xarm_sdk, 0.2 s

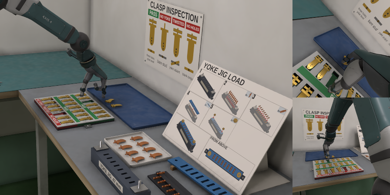R 325 -491 41, -9 19 -98, 44 -87 -21, 57, tips 15 -2 124, 15 96 125, 6 44 74. Base. Camera -1359 -509 672, 93 -11 -35, -10 -99 6
arm.set_servo_cartesian([324.9, -491.0, 41.5, -167.7, -0.1, 26.7])
arm.set_gripper_position(504)
arm.move_thumb(15.2, -2.2, 124.3)
arm.move_index(15.0, 95.9, 125.3)
arm.move_middle(6.2, 43.5, 74.1)
base.move(0.0, 0.0, 0.0)

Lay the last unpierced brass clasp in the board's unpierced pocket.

arm.set_servo_cartesian([324.7, -491.0, 39.0, -167.8, -0.1, 26.7])
arm.move_thumb(15.3, -2.5, 124.0)
arm.move_index(14.9, 95.8, 125.3)
arm.move_middle(6.2, 43.6, 73.4)
